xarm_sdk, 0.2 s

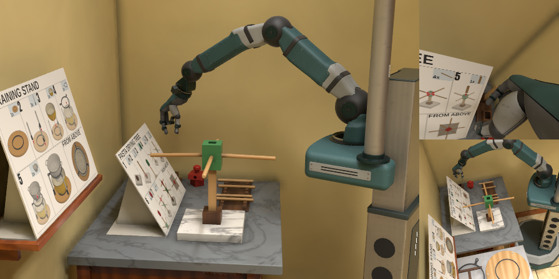R 725 46 244, -16 14 -98, 97 -16 -19, 24, tips 15 18 124, 16 72 125, 6 43 73. Base. Camera -501 1698 754, 52 -81 -26, -84 -54 0
arm.set_servo_cartesian([725.0, 46.3, 243.6, -169.2, -6.2, 79.7])
arm.set_gripper_position(217)
arm.move_thumb(15.3, 18.1, 124.0)
arm.move_index(15.6, 71.9, 124.9)
arm.move_middle(6.1, 43.3, 73.4)
base.move(0.0, 0.0, 0.0)

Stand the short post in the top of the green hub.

arm.set_servo_cartesian([773.1, 23.8, 226.1, -175.9, 1.2, 92.5])
arm.set_gripper_position(243)
arm.move_thumb(15.2, 17.2, 124.4)
arm.move_index(15.3, 75.9, 125.1)
arm.move_middle(6.1, 44.1, 74.5)
base.move(0.1, 0.0, 0.0)
